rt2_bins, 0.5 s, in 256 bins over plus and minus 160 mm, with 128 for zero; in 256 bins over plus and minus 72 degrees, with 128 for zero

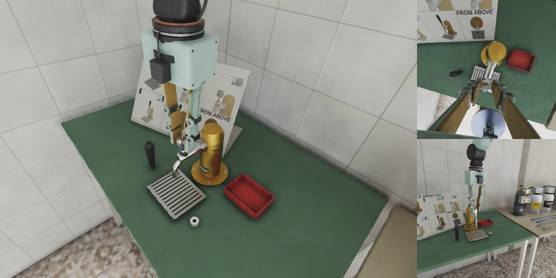R 780 280 202, 0 0 -100, 17 -98 0, 34. Camera 537 -63 558, 53 55 -65, 75 -66 4

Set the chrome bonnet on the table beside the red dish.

0 128 126 177 128 128 125 220
